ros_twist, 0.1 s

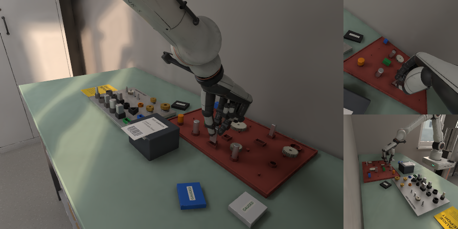R 724 11 71, 0 1 -100, 100 -2 0, 1, tips 21 55 176, 34 78 178, 9 78 177, -14 61 80, -31 60 72. Base. Camera 278 -319 394, 57 68 -46, 78 -63 3

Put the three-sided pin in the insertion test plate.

twist: {linear: {x: -0.031, y: 0.104, z: 0.121}, angular: {x: 0.00, y: 0.00, z: 0.00}}
gripper: {position: 0.000}
thumb: {thumb_x: 0.000, thumb_y: 0.000, thumb_z: 0.000}
index: {index_x: 0.000, index_y: 0.000, index_z: 0.000}
middle: {middle_x: 0.000, middle_y: 0.000, middle_z: 0.000}
ring: {ring_x: 0.000, ring_y: 0.000, ring_z: 0.000}
little: {little_x: 0.000, little_y: 0.000, little_z: 0.000}
cmd_vel: {linear: {x: 0.000, y: 0.000}, angular: {z: 0.00}}
